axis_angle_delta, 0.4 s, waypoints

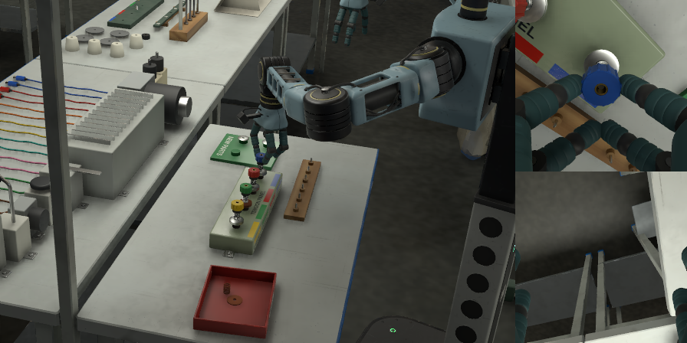R 426 -205 285, 0 0 -100, 0 100 0, 112, tips 19 -66 131, 19 66 131, -19 66 131, -19 -66 131. L 426 272 102, 0 0 -100, 84 -54 0, 22, tips 19 19 130, 19 -19 131, -19 -6 127, -19 6 126. Base. Camera -331 1830 981, 40 -79 -47, -88 -48 6

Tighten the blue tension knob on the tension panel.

right position: 0.0 0.0 0.0; rotation: -0.20 -0.98 -0.04 0.1
left position: -0.8 1.9 0.0; rotation: 0.00 0.00 -1.00 65.0; gripper: 0.7; thumb: 0.0 -1.3 -0.5; index: 0.0 2.0 -0.8; middle: 0.0 0.6 -0.3; ring: 0.0 -0.6 -0.3
base: 0.0 0.0 0.0
